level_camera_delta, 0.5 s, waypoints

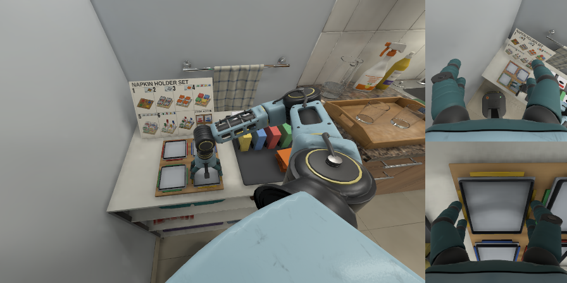R -28 565 315, 0 100 0, -99 0 -12, 112, tips 19 -64 131, 19 65 131, -19 65 131, -19 -64 131. L -283 -108 196, -37 77 52, 77 -6 63, 112, tips 19 66 131, 19 -66 131, -19 -66 131, -19 66 131. Base. Head -41 49. Camera 601, 0 75 66, 100 0 0

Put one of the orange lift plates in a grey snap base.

R576437521500497500500t500498500i500501501m500501501r500499500 L500500500 B500500500
